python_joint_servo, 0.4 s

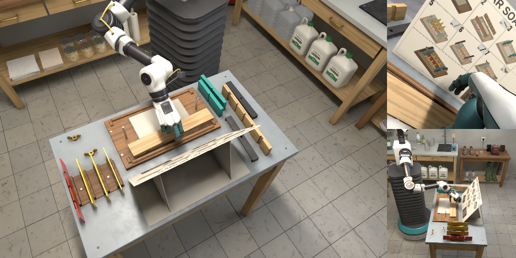R joints -6 62 100 44 -54 28, 445 -528 84, 1 0 -100, 97 -24 1, 71, tips 15 4 124, 23 89 125, 6 90 125, -10 40 66, -21 39 59. Torso joints 391. Base. Camera 903 -916 970, -38 41 -83, 70 71 4
arm.servo_j([-0.100, 1.085, 1.742, 0.775, -0.941, 0.493])
arm.gripper.move(0.071)
arm.move_thumb(0.015, 0.004, 0.124)
arm.move_index(0.023, 0.089, 0.125)
arm.move_middle(0.006, 0.090, 0.125)
arm.move_ring(-0.010, 0.040, 0.066)
arm.move_little(-0.021, 0.039, 0.059)
torso.move(0.391)
base.move(0.000, 0.000, 0.000)

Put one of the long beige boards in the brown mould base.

arm.servo_j([-0.170, 1.115, 1.772, 0.764, -0.892, 0.540])
arm.gripper.move(0.072)
arm.move_thumb(0.015, 0.003, 0.124)
arm.move_index(0.023, 0.090, 0.125)
